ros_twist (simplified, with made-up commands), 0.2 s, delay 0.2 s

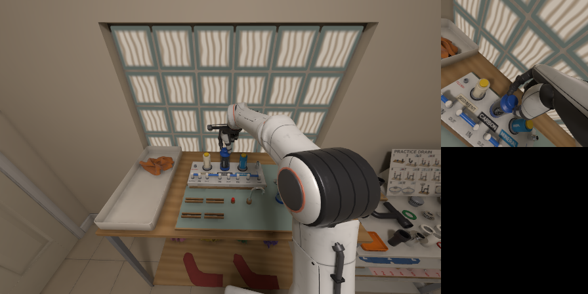R 702 279 195, 0 1 -100, 94 35 0, 5, tips 1 48 176, 38 87 178, 9 63 99, -14 58 89, -31 57 79. Base. Camera 28 175 697, 80 15 -58, 19 -98 0

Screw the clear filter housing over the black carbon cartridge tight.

twist: {linear: {x: 0.000, y: 0.000, z: 0.000}, angular: {x: 0.00, y: 0.00, z: 0.00}}
gripper: {position: 0.013}
thumb: {thumb_x: -0.012, thumb_y: -0.012, thumb_z: 0.004}
index: {index_x: 0.012, index_y: 0.012, index_z: 0.000}
middle: {middle_x: 0.000, middle_y: 0.000, middle_z: 0.000}
ring: {ring_x: 0.000, ring_y: 0.000, ring_z: 0.000}
little: {little_x: 0.000, little_y: 0.000, little_z: 0.000}
cmd_vel: {linear: {x: 0.000, y: 0.000}, angular: {z: 0.00}}
